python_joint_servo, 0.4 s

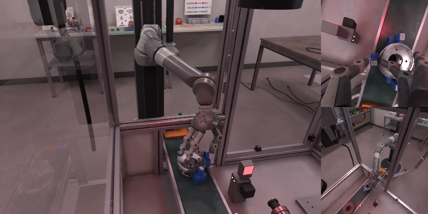R joints 17 83 65 52 123 -72 -47, 865 90 78, 28 1 -96, 19 -98 4, 29, tips 0 -27 175, 30 109 169, 0 25 178, -30 108 170. Torso joints 721. Base. Camera 1516 -244 695, -85 18 -50, 21 98 -1
arm.servo_j([0.291, 1.457, 1.128, 0.904, 2.139, -1.248, -0.825])
arm.gripper.move(0.029)
arm.move_thumb(0.000, -0.027, 0.175)
arm.move_index(0.030, 0.109, 0.169)
arm.move_middle(0.000, 0.025, 0.178)
arm.move_ring(-0.030, 0.108, 0.170)
torso.move(0.721)
base.move(0.000, 0.000, 0.000)

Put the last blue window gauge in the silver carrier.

arm.servo_j([0.294, 1.355, 1.111, 0.947, 2.262, -1.384, -0.605])
arm.gripper.move(0.031)
arm.move_thumb(0.000, -0.028, 0.176)
arm.move_index(0.030, 0.124, 0.157)
arm.move_ring(-0.030, 0.125, 0.157)
